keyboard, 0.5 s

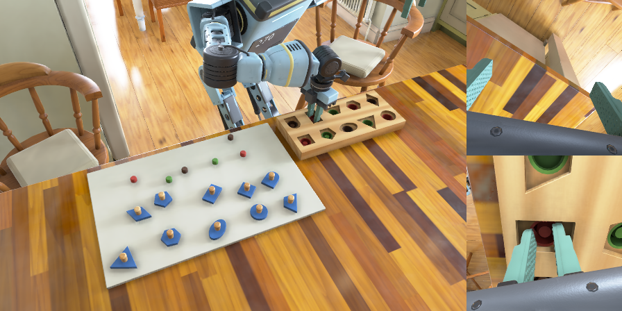R 265 811 908, 0 100 0, 60 0 -80, 20. L 630 607 1238, 0 100 0, 73 0 69, 110. Base. Camera 853, 0 74 67, 100 0 0

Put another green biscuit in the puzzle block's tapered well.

R> a65 r30 s35 z13
